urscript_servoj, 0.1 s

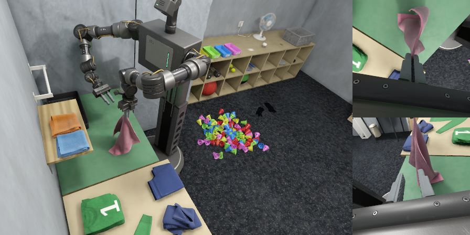R joints 67 58 -115 113 -6 20 45, 385 -158 1042, 0 91 -42, 100 0 0, 28. L joints 96 4 -110 115 -71 -6 109, 419 47 1085, 8 0 -100, -100 0 -8, 3. Torso joints 934. Base. Camera 1062 803 2058, -61 -39 -69, -64 75 15
servoj([1.1737, 1.0071, -2.0053, 1.9657, -0.0962, 0.3570, 0.7862]) # right
rq_move(189) # right
servoj([1.6810, 0.0749, -1.9143, 2.0021, -1.2462, -0.1125, 1.9023]) # left
rq_move(249) # left
set_torso([0.934])
set_base([0.000, 0.000, 0.0000])

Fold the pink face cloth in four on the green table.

servoj([1.1723, 1.0058, -2.0055, 1.9644, -0.0956, 0.3560, 0.7855]) # right
servoj([1.7570, 0.0772, -1.9215, 2.0222, -1.2007, -0.0227, 1.9159]) # left
rq_move(254) # left
set_base([0.000, 0.000, 0.0003])
